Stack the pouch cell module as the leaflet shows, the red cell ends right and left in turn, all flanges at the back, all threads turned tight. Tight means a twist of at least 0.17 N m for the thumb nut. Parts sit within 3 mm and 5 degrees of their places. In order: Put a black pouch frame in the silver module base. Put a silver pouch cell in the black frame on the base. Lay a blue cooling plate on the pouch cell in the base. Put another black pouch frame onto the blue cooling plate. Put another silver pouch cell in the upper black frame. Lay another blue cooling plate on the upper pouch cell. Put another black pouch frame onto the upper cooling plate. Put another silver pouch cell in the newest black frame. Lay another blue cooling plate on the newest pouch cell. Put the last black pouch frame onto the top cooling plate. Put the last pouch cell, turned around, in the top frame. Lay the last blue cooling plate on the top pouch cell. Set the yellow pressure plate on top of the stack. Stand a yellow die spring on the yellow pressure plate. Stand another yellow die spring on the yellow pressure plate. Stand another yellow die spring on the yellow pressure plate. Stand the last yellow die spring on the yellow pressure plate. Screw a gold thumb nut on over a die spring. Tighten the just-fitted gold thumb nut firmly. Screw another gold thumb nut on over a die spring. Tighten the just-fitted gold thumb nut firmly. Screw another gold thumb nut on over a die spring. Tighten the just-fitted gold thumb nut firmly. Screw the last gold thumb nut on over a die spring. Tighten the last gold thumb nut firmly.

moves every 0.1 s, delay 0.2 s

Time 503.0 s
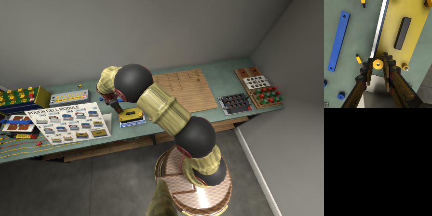C563 R418713353500600500527500404021e479573304

R500498499500561500500
R500498499500560500500
R500498499500560500500
R500498499500560500500
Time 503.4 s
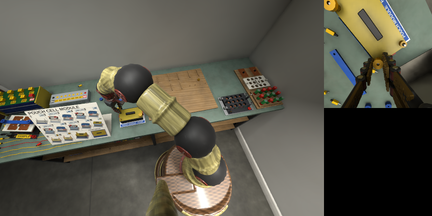C563 R418713353500600500443500418021e479573304

R500498499500560500500
R500498499500560500500
R500498499500560500500
R500498499500556500510
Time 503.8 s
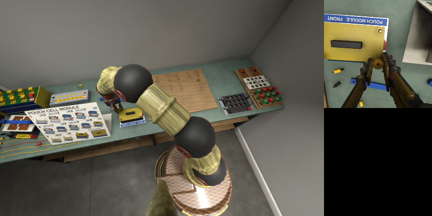C563 R418713353500600500400500490021e479573304

R500498500500536500500
R501498500500514500500
hold
hold
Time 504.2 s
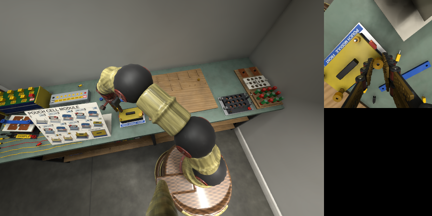C563 R418713353500600500414500552021e479573304

R501498499
R501498498500496500500
R501498498500476500500
R501498499500454500500
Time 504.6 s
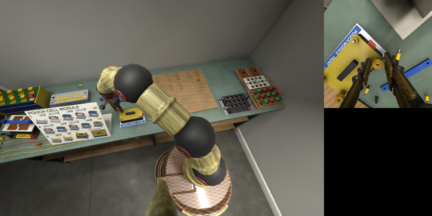C563 R418713353500600500414500552032e479573304

R501498499500442501500
R501498499500440501500
R502498499500440500500
R502498500501440500500
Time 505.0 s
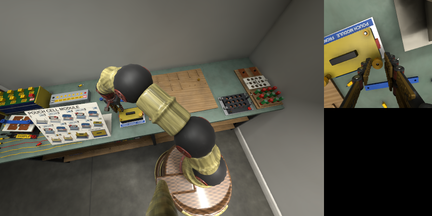C563 R418713353500600500401500489032e479573304

R501498499500440500500
R501498499500440500500
R501498499500440500500
R501498499500440500500
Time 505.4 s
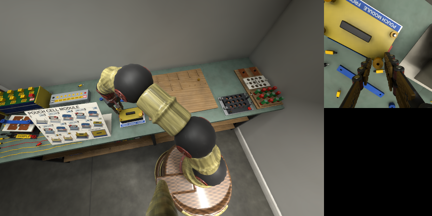C563 R418713353500600500444500417032e479573304

R501498499500440500500
R501498499500440501500
R501498499500440501500
R501498499501440500500
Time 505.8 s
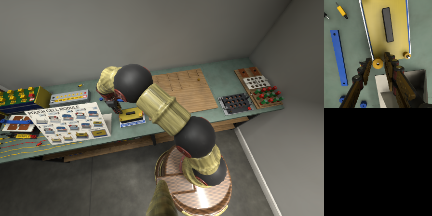C563 R418713353500600500527500404032e479573304

R501498499501440500500
R501498499500440500500
R501498499500440500500
R501498499500440500500
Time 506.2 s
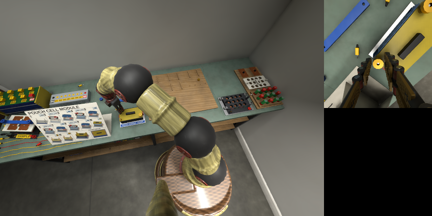C563 R418713353500600500591500459032e479573304

R501498499500440500500
R501498499500444500500
R501498499500464501500
R501498499500486501500
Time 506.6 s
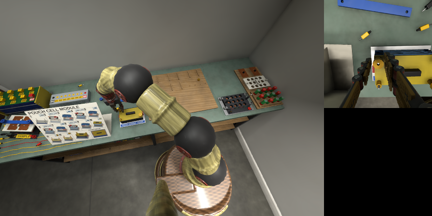C563 R418713353500600500591500542032e479573304

hold
hold
R501498499500500500485
hold
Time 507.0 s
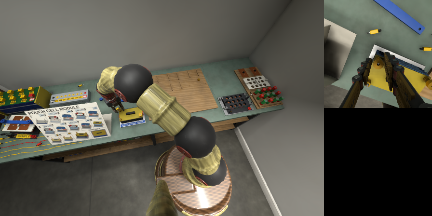C563 R418713353500600500579500561032e479573304

hold
hold
hold
R501498499
hold
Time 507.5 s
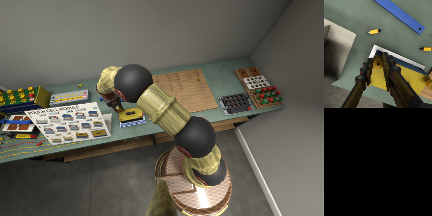C563 R418713353500600500579500561022e479573304

R501498499500500500492
R501498499500504500500
R501498499500524500500
R501498499500546500504
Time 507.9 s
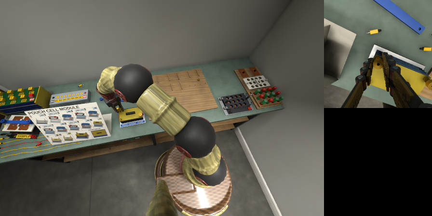C563 R418713353500600500580500560021e479573304

R501498499500558500500
R501498499500560500500
R501498499500560500500
R501498499500560500500
